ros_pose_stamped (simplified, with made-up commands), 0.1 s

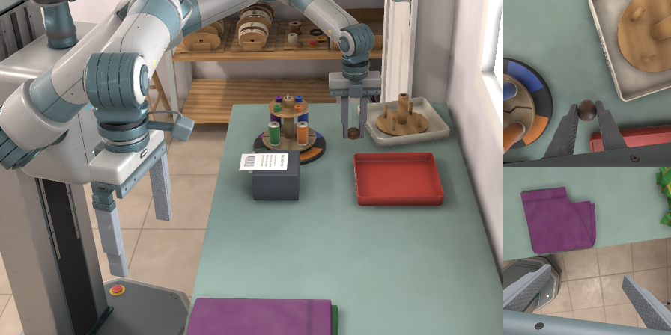R 514 -506 366, 0 0 -100, 0 -100 0, 128. L 598 423 50, 0 -1 -100, 94 34 0, 31. Base. Camera 1014 -1248 1031, -33 78 -53, 93 36 -5
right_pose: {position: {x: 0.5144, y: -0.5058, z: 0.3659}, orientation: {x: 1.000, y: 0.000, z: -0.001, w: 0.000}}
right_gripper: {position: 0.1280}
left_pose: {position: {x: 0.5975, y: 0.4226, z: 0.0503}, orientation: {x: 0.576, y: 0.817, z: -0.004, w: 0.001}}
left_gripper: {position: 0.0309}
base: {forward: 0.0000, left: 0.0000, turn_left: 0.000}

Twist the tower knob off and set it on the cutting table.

right_pose: {position: {x: 0.5147, y: -0.5058, z: 0.3657}, orientation: {x: 1.000, y: 0.000, z: -0.001, w: 0.000}}
left_pose: {position: {x: 0.5975, y: 0.4224, z: 0.0419}, orientation: {x: 0.576, y: 0.817, z: -0.004, w: 0.001}}
left_gripper: {position: 0.0002}
base: {forward: 0.0000, left: -0.0001, turn_left: 0.000}
